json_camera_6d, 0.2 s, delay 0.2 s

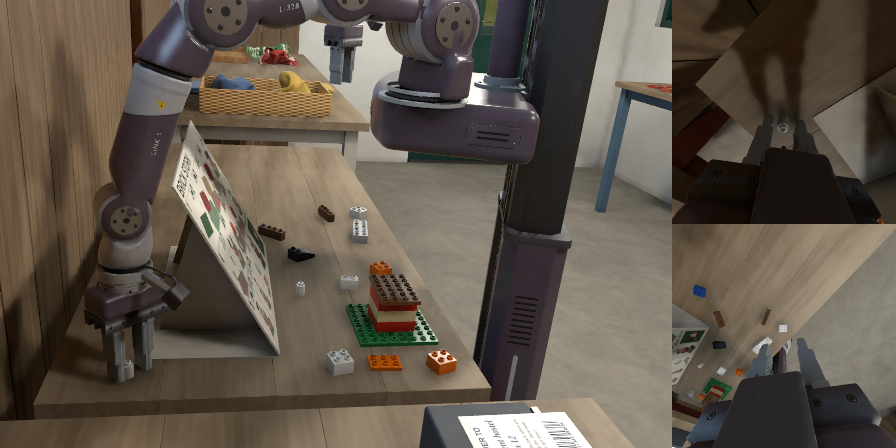R 12 -344 1497, -7 93 35, 51 -27 82, 37. L -283 193 872, -7 93 35, 63 -23 74, 31. Base. Camera 525, 7 -93 -35
{"right": {"position": [0.012, -0.344, 1.497], "rotation": [-0.857, -0.241, 0.455, 0.510, -0.270, 0.817], "gripper": 0.037}, "left": {"position": [-0.283, 0.193, 0.872], "rotation": [-0.772, -0.272, 0.575, 0.632, -0.229, 0.740], "gripper": 0.031}, "base": [0.000, 0.000, 0.000]}

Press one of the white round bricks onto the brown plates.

{"right": {"position": [0.012, -0.344, 1.497], "rotation": [-0.857, -0.242, 0.455, 0.510, -0.270, 0.817], "gripper": 0.037}, "left": {"position": [-0.283, 0.192, 0.873], "rotation": [-0.772, -0.272, 0.574, 0.632, -0.228, 0.741], "gripper": 0.000}, "base": [0.000, 0.000, 0.000]}
